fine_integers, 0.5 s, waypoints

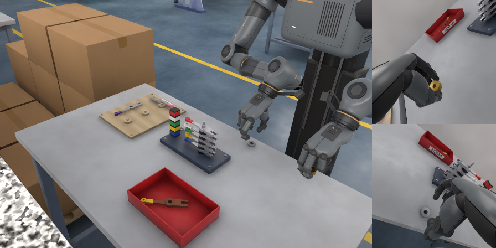R 436 46 38, 0 0 -100, 100 -8 0, 28, tips 17 16 108, 27 76 109, 6 44 75, -13 41 66. L 475 278 76, 1 0 -100, -100 4 -1, 21, tips 16 -27 123, 25 -65 125, 6 -64 125, -14 -42 56. Base. Camera 1130 561 619, -53 -65 -55, -78 62 2
43610,4552,3755,-23012,-21337,11,2784,1673,1580,10795,2665,7621,10925,560,4407,7484,-1314,4052,6629,47517,27841,7603,-21708,22662,-136,2119,1642,-2698,12304,2517,-6524,12476,560,-6409,12467,-1353,-4245,5620,0,0,0

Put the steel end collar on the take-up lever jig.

43601,4585,2189,-22977,-21321,7,2808,1681,1573,10794,2671,7627,10920,560,4409,7495,-1333,4038,6615,47541,27883,7581,-21711,22665,-136,637,1771,-4272,11844,2513,-5688,12269,460,-5602,12161,-1338,-4207,5649,-3,-1,0
